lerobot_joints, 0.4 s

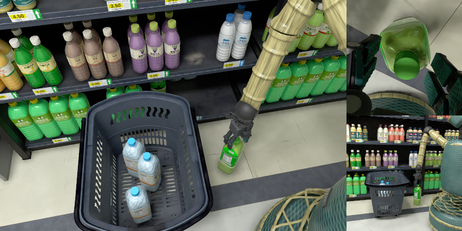R joints 128 15 10 129 89 17 -64, 536 -214 274, 0 0 -100, -51 -86 0, 73. Torso joints 136. Camera 417 471 1353, 32 -48 -81, -83 -56 0
{"j1.pos": 127.8, "j2.pos": 15.1, "j3.pos": 9.9, "j4.pos": 128.7, "j5.pos": 89.2, "j6.pos": 16.9, "j7.pos": -64.3, "grip.pos": 65, "t1.pos": 136.0}

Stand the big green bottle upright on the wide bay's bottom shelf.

{"j1.pos": 127.9, "j2.pos": 14.9, "j3.pos": 9.7, "j4.pos": 128.9, "j5.pos": 88.2, "j6.pos": 16.7, "j7.pos": -63.2, "grip.pos": 100, "t1.pos": 136.0}
